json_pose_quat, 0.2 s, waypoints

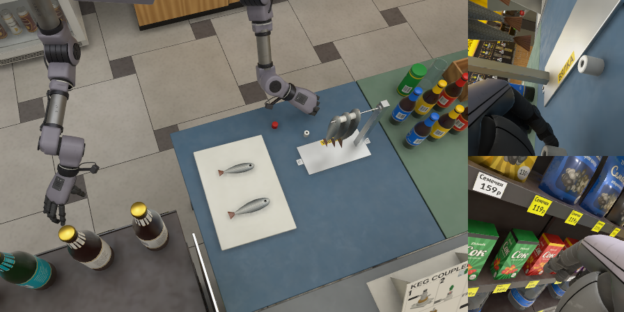R 525 -173 45, 21 -1 -98, 89 -40 20, 96, tips 15 -12 123, 26 105 124, 5 106 125, -16 106 122, -40 102 103. L 84 661 42, -38 52 -76, -66 -73 -18, 5, tips 14 -31 124, 21 -59 125, 5 -44 68, -11 -40 60, -27 -38 55. Base. Camera 913 346 1340, -42 1 -91, -4 100 3
{"right": {"position": [0.525, -0.173, 0.045], "rotation": [0.062, 0.832, 0.544, 0.088], "gripper": 0.096, "thumb": [0.015, -0.012, 0.123], "index": [0.026, 0.105, 0.124], "middle": [0.005, 0.106, 0.125], "ring": [-0.016, 0.106, 0.122], "little": [-0.040, 0.102, 0.103]}, "left": {"position": [0.084, 0.661, 0.042], "rotation": [0.197, -0.888, 0.307, 0.281], "gripper": 0.005, "thumb": [0.014, -0.031, 0.124], "index": [0.021, -0.059, 0.125], "middle": [0.005, -0.044, 0.068], "ring": [-0.011, -0.040, 0.060], "little": [-0.027, -0.038, 0.055]}, "base": [0.000, 0.000, 0.000]}

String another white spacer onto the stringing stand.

{"left": {"position": [0.103, 0.654, 0.068], "rotation": [0.248, -0.856, 0.307, 0.334], "gripper": 0.000, "thumb": [0.017, -0.043, 0.121], "index": [0.020, -0.048, 0.121], "middle": [0.005, -0.044, 0.066], "ring": [-0.011, -0.041, 0.058], "little": [-0.027, -0.038, 0.054]}}
